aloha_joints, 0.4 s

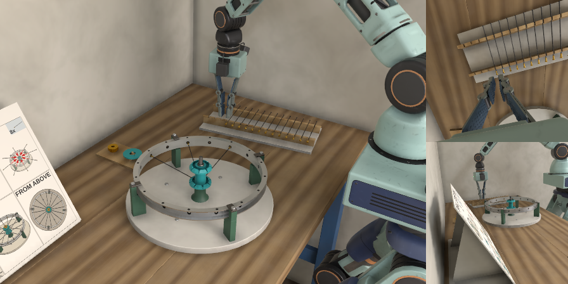R joints 17 48 -4 88 4 44 -120, 558 -185 79, 0 0 -100, -99 -15 0, 12. Torso joints 358. Base. Camera -59 972 752, 42 -75 -51, -86 -51 3
[0.290, 0.845, -0.067, 1.528, 0.067, 0.771, -2.101, 0.09, 0.358, 0.000, 0.000, 0.000]

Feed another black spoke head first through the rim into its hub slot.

[0.294, 0.887, -0.061, 1.523, 0.066, 0.731, -2.099, 0.09, 0.358, 0.000, 0.000, 0.000]
